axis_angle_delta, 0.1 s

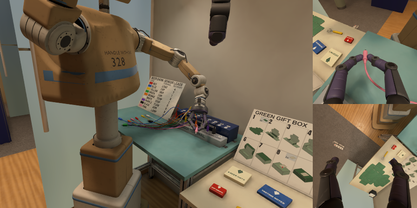R 418 -397 1372, 0 0 -100, 0 100 0, 126, tips 0 -74 146, 0 74 147. L 393 214 962, 0 -78 -63, -100 1 -2, 6, tips 0 12 146, 0 -10 147. Base. Camera 413 -678 1352, -25 92 -29, 96 27 3

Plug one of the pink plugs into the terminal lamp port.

right position: 0.0 -0.1 0.0; rotation: 0.45 0.89 0.00 0.1
left position: 1.4 1.0 1.8; rotation: 0.53 -0.05 -0.85 17.1; gripper: 0.0; thumb: 0.0 -1.8 -1.0; index: 0.0 2.8 -1.6
